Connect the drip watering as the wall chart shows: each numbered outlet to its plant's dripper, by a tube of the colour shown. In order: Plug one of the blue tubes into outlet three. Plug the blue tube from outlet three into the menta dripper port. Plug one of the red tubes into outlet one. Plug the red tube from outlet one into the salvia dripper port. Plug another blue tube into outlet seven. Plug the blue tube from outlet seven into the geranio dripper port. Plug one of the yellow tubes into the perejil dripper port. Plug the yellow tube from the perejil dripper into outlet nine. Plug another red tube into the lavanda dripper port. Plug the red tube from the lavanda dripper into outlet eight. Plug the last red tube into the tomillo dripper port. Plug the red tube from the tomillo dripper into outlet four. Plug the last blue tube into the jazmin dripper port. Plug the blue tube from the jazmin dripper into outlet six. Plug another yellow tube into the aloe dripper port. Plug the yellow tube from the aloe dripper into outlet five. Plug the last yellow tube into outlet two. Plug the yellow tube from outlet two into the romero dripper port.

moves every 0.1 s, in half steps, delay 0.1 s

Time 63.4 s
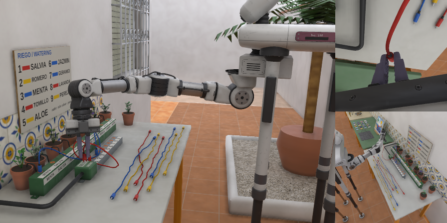C514 R429605520506598484592501539012e489555593

R478474572524472511500
R477480573522472512500
R474482573522474512500
R472486569522474514500
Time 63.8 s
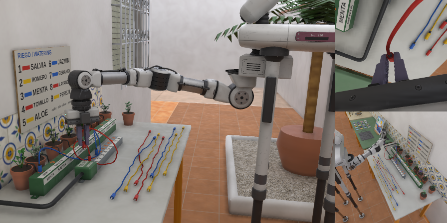C514 R424601534500600499583500555012e490550596

R470490566522474514500
R466496564520474516500
R463500560519474518500e503482529
R460504555518472519500e504484531
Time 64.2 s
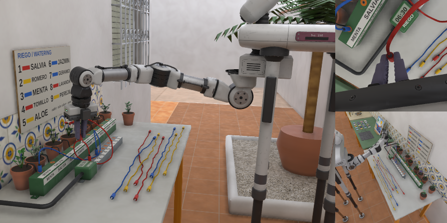C514 R417600548487598513571500571012e490546602

R460508551517472518500e503490529
R456514542515474519500e502496525
R451516535514474522500
R450522526514472522500
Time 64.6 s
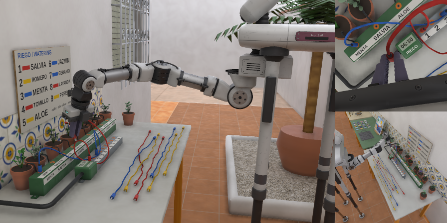C514 R407603557469593520555500584012e491545608

R450524522513472523500
R451530513511474524500
R452532508510474522500
R455538504508472523500e497514514
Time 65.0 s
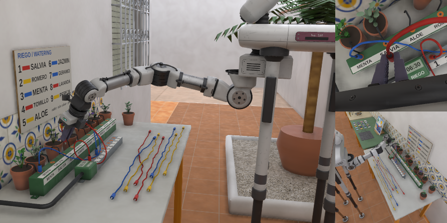C514 R396609561450584520537500593012e490549611

R459540503507472524500
R465542502506474523500
R471546503504478521500
R475546502503484515500
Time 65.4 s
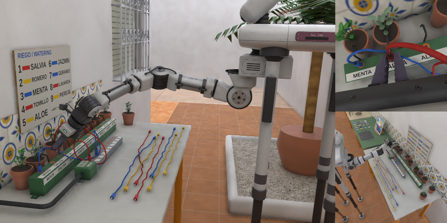C514 R388620561432572512517500598012e490553615

R479538502501490509500
R488522501e496514493
R496508501e498500494
hold
